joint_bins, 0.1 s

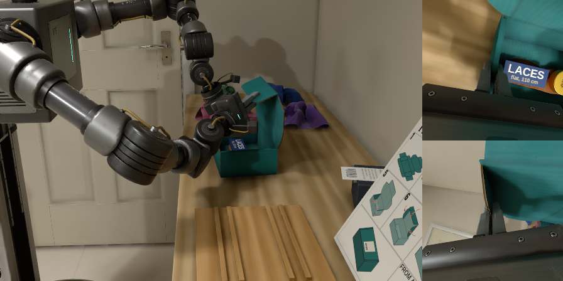R joints 61 29 -99 95 44 -5 -45, 641 -19 204, 65 70 30, 39 3 -92, 2. L joints 102 17 -123 105 -59 -24 0, 593 156 58, 47 3 -88, 8 -100 0, 9. Torso joints 690. Base. Camera 484 -1281 538, 3 94 -34, 100 -3 -1

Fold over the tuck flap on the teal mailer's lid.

128 124 123 119 137 136 127 8 128 128 128 128 128 128 128 0 129 128 128 128
